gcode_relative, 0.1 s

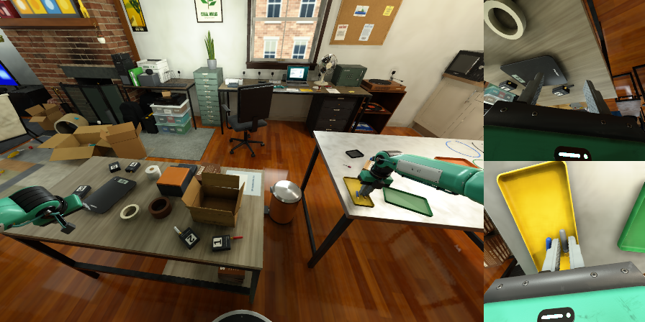R 636 -593 90, 0 0 -100, -19 -98 0, 14. L 481 643 154, 36 34 -87, -68 74 1, 67. Base. Head 0 40. Camera 140 0 710, 76 0 -65, 0 -100 0

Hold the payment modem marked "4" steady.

G4 P0
